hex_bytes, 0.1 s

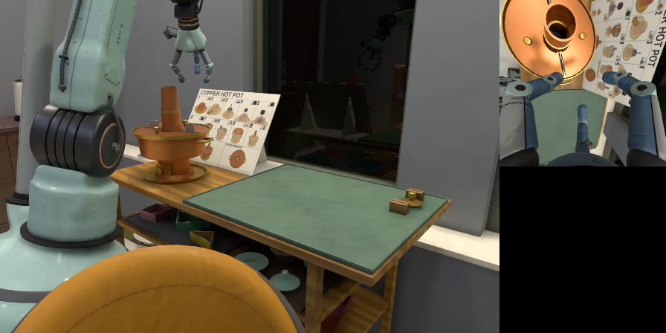R -170 53 1202, 2 92 38, 89 -19 41, 68, tips 0 -42 146, 37 21 146, -37 21 146. Base. Camera 389, 0 28 96, 100 1 0

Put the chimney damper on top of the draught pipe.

7058A984176F81881F84B800800800800800800800800800800800800
